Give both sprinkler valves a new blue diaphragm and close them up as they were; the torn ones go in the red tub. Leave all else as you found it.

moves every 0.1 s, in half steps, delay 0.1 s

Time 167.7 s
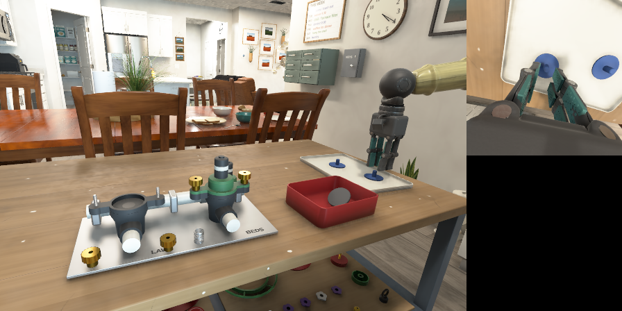C518 R614563439500600500463500593027e729481414

R500516497
hold
hold
R500498500500500500482
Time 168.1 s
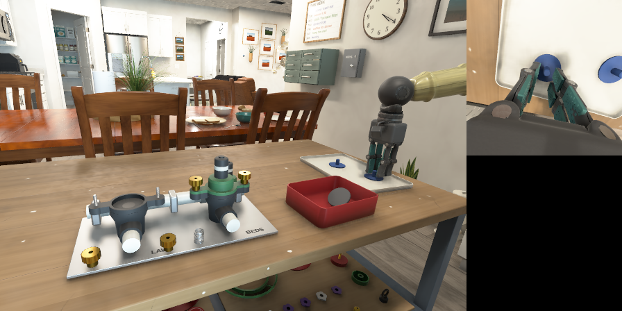C518 R614567439500600500463500593027e728481415

hold
hold
hold
hold
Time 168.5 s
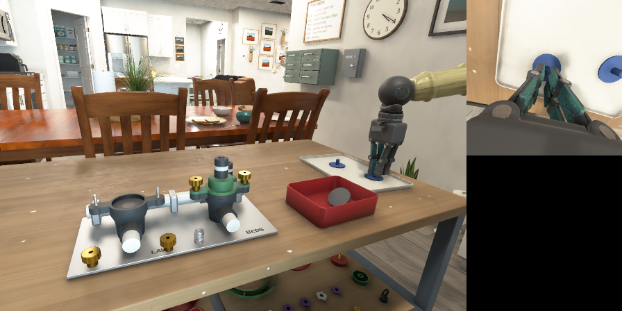C518 R614567439500600500463500593011e728481414

hold
R497482497
R493462497
R471448485e489486507
R446442472
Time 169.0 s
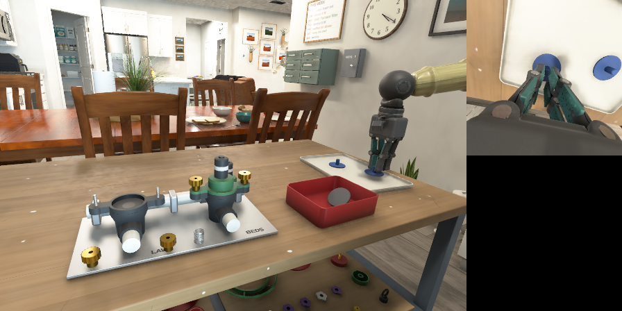C518 R613562438500600500463500593011e729480414

R423452461
R410464453
R406472447
R405474449e411468536
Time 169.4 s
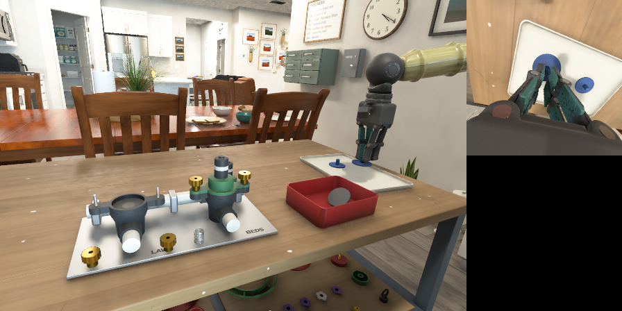C518 R596552430500600500463500593011e716473420

R405476449
R405478449
R403476448
R403474448
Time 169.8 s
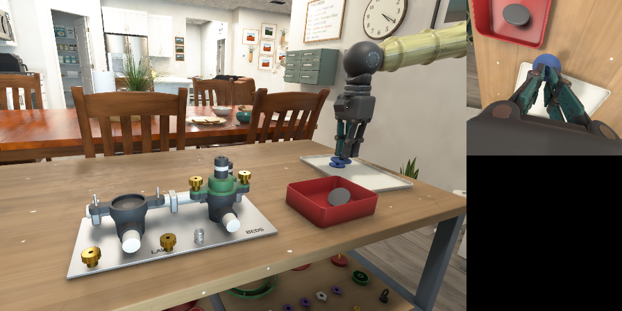C518 R576547419501600500463501593011e695466428

R405474449e401474515
R407476450e403478512
R407476450e400476506
R404474450e396474501
